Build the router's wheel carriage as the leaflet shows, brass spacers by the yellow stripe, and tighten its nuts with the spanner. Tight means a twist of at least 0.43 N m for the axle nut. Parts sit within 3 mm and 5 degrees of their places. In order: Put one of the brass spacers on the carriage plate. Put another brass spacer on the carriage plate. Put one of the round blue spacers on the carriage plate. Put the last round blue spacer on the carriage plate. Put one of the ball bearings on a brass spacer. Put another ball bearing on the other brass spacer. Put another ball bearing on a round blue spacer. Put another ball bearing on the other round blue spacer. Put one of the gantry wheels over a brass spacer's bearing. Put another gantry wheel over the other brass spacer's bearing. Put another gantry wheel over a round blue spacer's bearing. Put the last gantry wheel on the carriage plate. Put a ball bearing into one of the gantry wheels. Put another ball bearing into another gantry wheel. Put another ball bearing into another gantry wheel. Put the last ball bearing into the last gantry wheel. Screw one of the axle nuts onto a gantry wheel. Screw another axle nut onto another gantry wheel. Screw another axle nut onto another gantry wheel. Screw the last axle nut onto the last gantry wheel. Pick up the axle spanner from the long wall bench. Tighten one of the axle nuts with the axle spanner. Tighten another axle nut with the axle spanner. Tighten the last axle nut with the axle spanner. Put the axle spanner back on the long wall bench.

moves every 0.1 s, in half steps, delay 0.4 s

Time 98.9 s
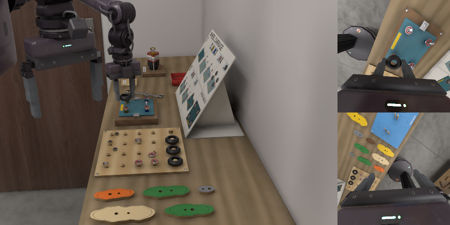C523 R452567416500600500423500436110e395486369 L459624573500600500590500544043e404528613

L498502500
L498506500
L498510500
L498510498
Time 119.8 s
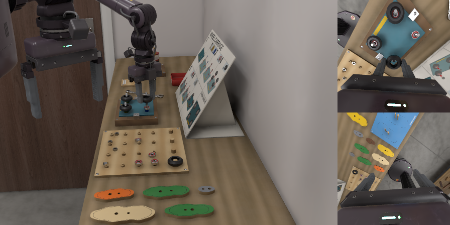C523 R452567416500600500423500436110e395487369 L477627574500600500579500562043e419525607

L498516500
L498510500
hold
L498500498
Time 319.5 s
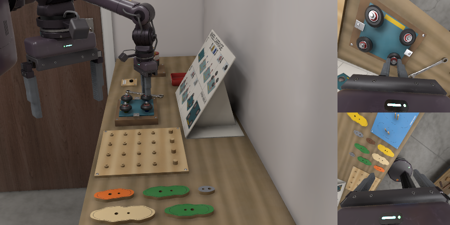C523 R452567416500600500423500436110e395485369 L476629597500600500446500584018e409531611

hold
L498498498
hold
hold
hold
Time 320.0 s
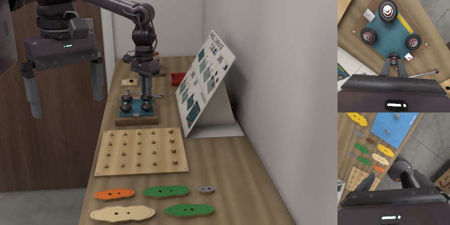C523 R452567416500600500423500436110e395485369 L476629597500600500431500573018e409532611

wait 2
L498498498500546500500
L498498498500590500500
L498498498500606500500e510494497
L498498498500606500500
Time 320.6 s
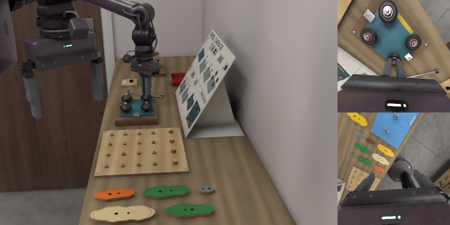C523 R452567416500600500423500436110e395485369 L476629597500600500431500573012e409532611

L498498498500606498500
L498498498500606498500
L498498498502606500500
L498498498502606500500e510494497
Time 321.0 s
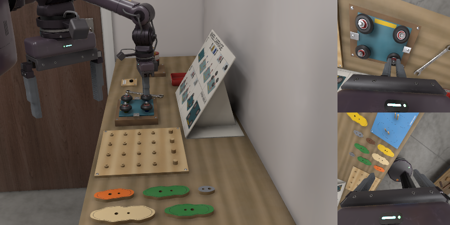C523 R452567416500600500423500436110e395485369 L476629597500600500488500599012e409531611

L498498498500606500500
L498498498500606500500
L498498498500606500500
L498498498500606500500
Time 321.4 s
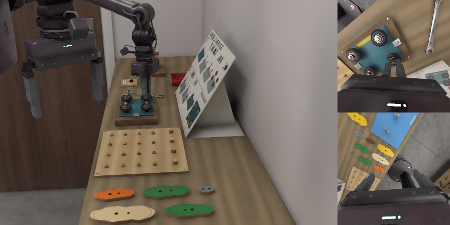C523 R452567416500600500423500436110e395485369 L476629597500600500563500578012e409531611

L498498498500606500500e506492498
L498498498500606500500
L498498498500606500500
L498498498500606498500
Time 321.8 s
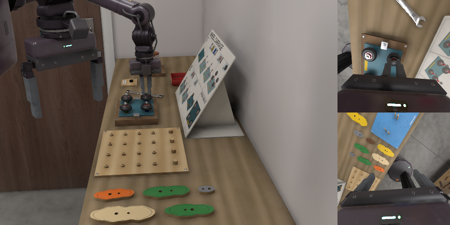C523 R452567416500600500423500436110e395485369 L476629597500600500600500508012e410530611

L498498498500606498500
L498498498500606500500e508490497
L498498498500608500500
L498498498500606500500
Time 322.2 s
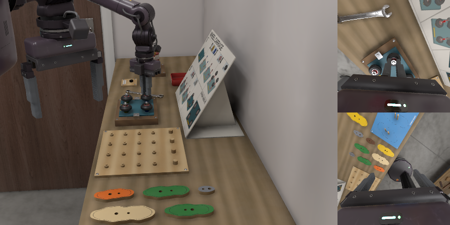C523 R452567416500600500423500436110e395485369 L476629597500600500575500434012e410529611

L498498498500606500500
L498498498500606500500
L498498498500606500500
L498498498500606500500e508490495
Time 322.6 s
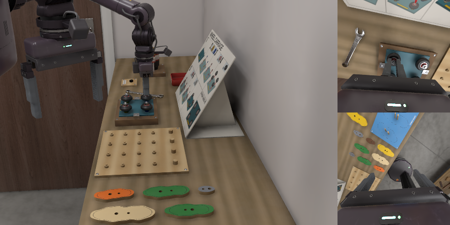C523 R452567416500600500423500436110e395485369 L476629597500600500504500400012e411527611

L498498498500606498500
L498498498500600500507
L498498498500562500500
hold
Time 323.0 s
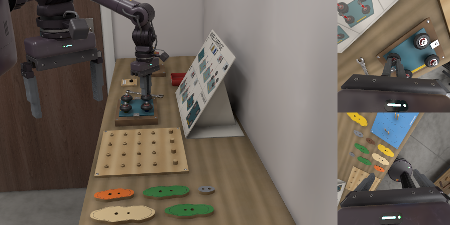C523 R452567416500600500423500436110e395485369 L476629597500600500431500428012e411527610

hold
hold
hold
hold
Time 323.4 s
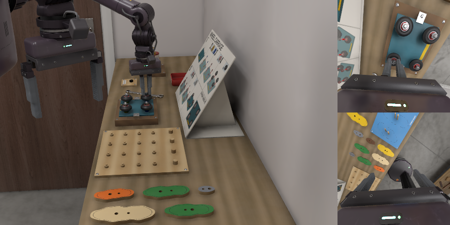C523 R452567416500600500423500436110e395485369 L476629597500600500403500477012e411526610

hold
L498498500500456500500
L498498500500412500500
L496498498500396500500e502502498
L496498498500394500500
L498498498500392500500
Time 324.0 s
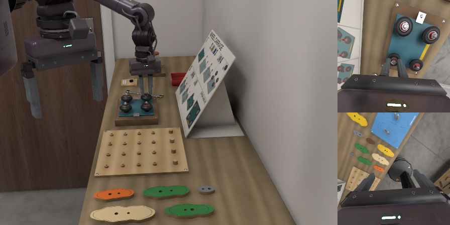C523 R452567416500600500423500436110e395485369 L476629597500600500403500477019e411526610

L498498500500394500500
L498498498500394500500
L498498498500394500500e504500500
L498498498500394500500
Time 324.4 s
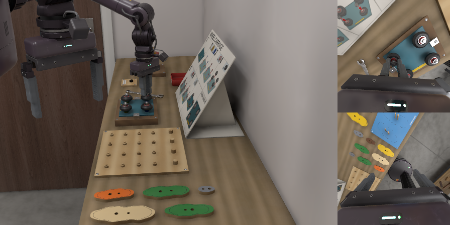C523 R452567416500600500423500436110e395485369 L476629597500600499443500418019e411526611

L498498498500394500500
L496498498500394500500
L498498500500394500500
L498498500500394500500
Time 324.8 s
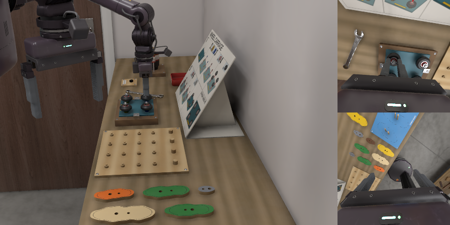C523 R452567416500600500423500436110e395485369 L476629597500600500520500402019e410528611

L498498498500394500500e510500499
L498498498500394500500
L500496498500394500500
L496498498500394500500
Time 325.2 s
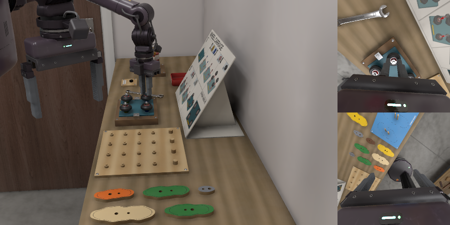C523 R452567416500600500423500436110e395485369 L476629597500600500584499446019e410529611

L498498498500394500500
L498498498500394500500
L498498498500394500500
L498498498500394500500e508502497
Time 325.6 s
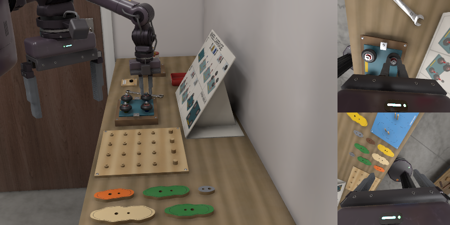C523 R452567416500600500423500436110e395485369 L476629597500600500597500523019e410529611

L498498498500394500500
L500498498500394500500
L498500500500394500500
L498498498500394498500
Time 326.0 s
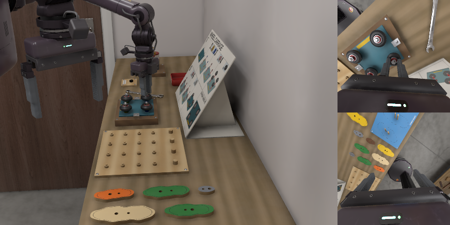C523 R452567416500600500423500436110e395485369 L476629597500600500550500586019e409531611

L496498498500402500500e500496500
L496498498500438500500
L500496498
L498498498500496500500
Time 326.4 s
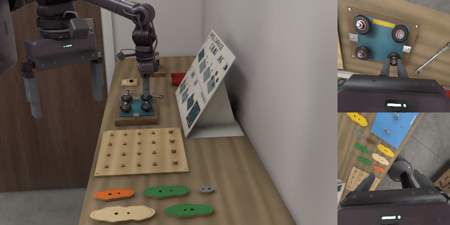C523 R452567416500600500423500436110e395485369 L476629597500600500473500596019e409532611

L498498498500500500490
hold
hold
hold
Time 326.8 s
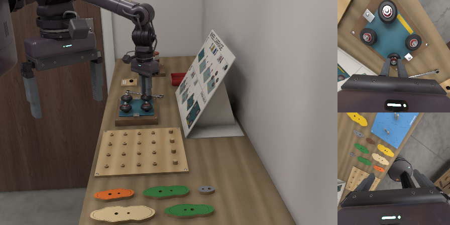C523 R452567416500600500423500436110e394486369 L476629597500600500432500573019e409531611

hold
hold
hold
hold
L498498498500544500500
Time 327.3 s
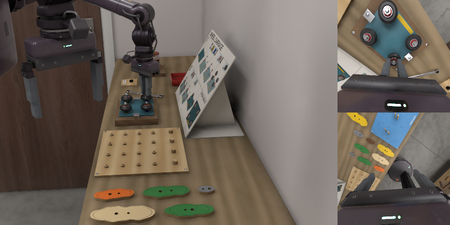C523 R452567416500600500423500436110e395485369 L476629597500600500432500573013e409531611

L498498498500590500500
L498498498500606500500
L498498498500606500500
L498498498500606500500
L498498498500606500500
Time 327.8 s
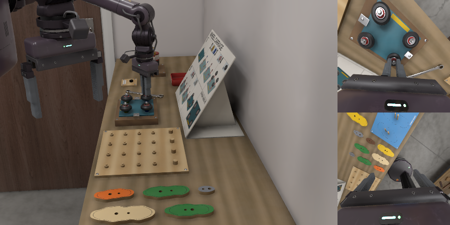C523 R452567416500600500423500436110e395485369 L476629597500600500450500587012e409531611

L498498498500606500500e508492497
L498498498500606500500
L498498498500606500500
L498498498500606500500
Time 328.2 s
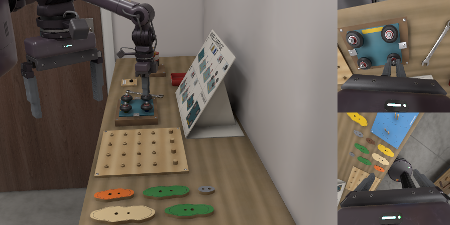C523 R452567416500600500423500436110e395485369 L476629597500600500528500596012e409531611

L498498498500606500500
L498498498500606500500e508492497
L498498498500606500500
L498498498500606500500
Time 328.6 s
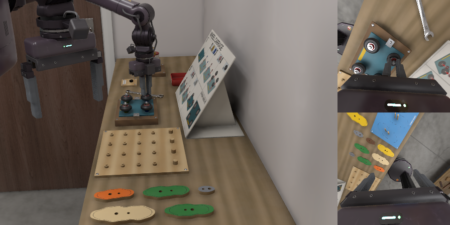C523 R452567416500600500423500436110e395485369 L476629597500600500588500547012e410530611

L498498498500606498500
L498498498500606498500
L498498498500608500500
L498498498500608500500e510492497
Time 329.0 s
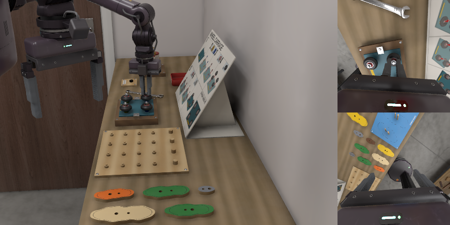C523 R452567416500600500423500436110e395485369 L476629597500600500595500469012e410529611

L498498498500606500500
L498498498500604500500
L498498498500606498500
Re504500502 L498498498500606498500e506492498
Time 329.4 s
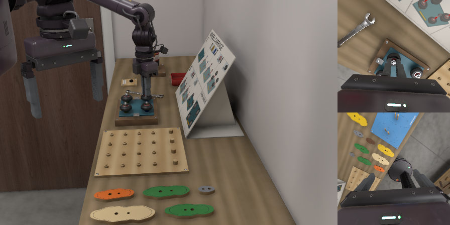C523 R452567416500600500423500436110e395485369 L476629597500600500543500410012e410529611

L498498498500606500500
L498498498500606500500
L498498498500606500500
L498498498500600500507
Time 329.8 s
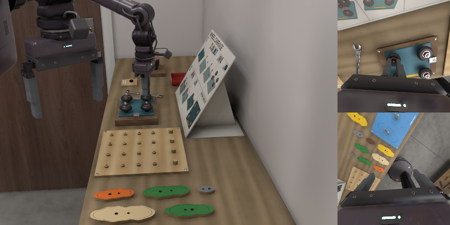C523 R452567416500600500423500436110e395485369 L476630597500600500465500406012e411527611

L498498498500562500500
hold
L498498500500504500500
hold
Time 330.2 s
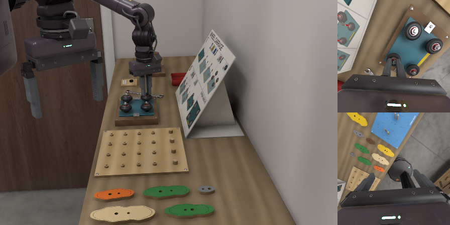C523 R452567416500600500423500436110e395485369 L476630597500600500408500460012e411526610

hold
hold
hold
L498498498502456500500e506496498
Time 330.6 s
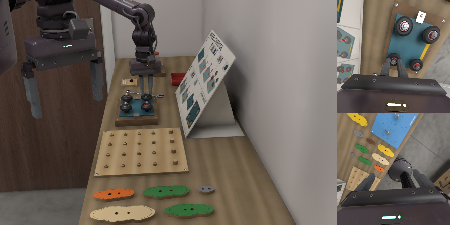C523 R452567416500600500423500436110e395485369 L476630597500600500403500478019e411526610

L498498498500414500500
L498498498500402498500
L496498498500400500500
L498498498500400500500
L498498500500400500500
L498498498500400500500e504500500
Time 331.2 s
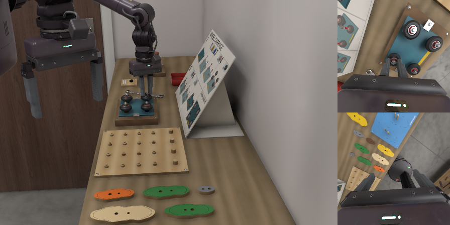C523 R452567416500600500423500436110e395485369 L476629597500600500415500448019e412526610

L498498498500400500500
L498498498500400500500
L498498498500398500500
L498498498500398500500
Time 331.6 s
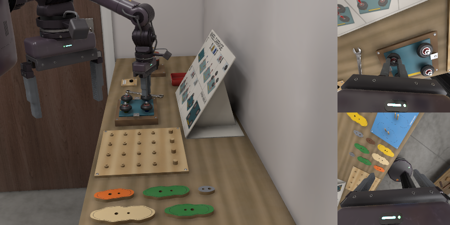C523 R452567416500600500423500436110e395485369 L476630597500600500474500404019e411528611

L498498500500400500500
L498498500500400500500e506500500
L498498498500400500500
L498496498500400500500
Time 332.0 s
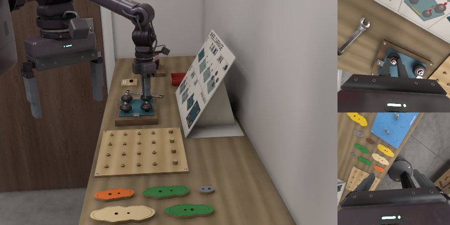C523 R452567416500600500423500436110e395485369 L476630597500600500548500412019e410528611

L496498498500400500500
L498498498500400500500
L498498498500400500500
L498498498500398500500e508502497
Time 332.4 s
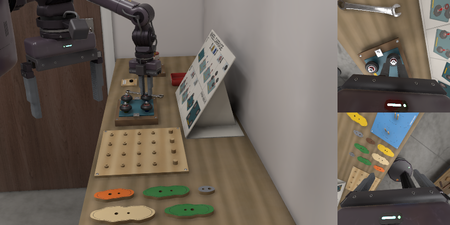C523 R452567416500600500423500436110e395485369 L476630597500600499595499469019e410529611

L498498498500398500500
L498498498500400500500
L496500500500406500500
L498498500500442500500
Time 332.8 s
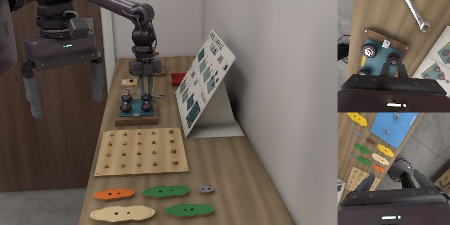C523 R452567416500600500423500436110e395485369 L476629597501600500590500543019e409530611

L498498498500480500500
hold
L498498498500500500490
hold
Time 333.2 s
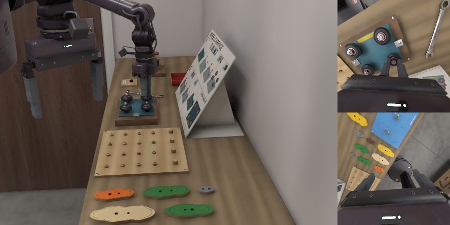C523 R452567416500600500423500436110e395485369 L476630597500600500537500593019e409531611

hold
hold
hold
hold
L498498498500546500500
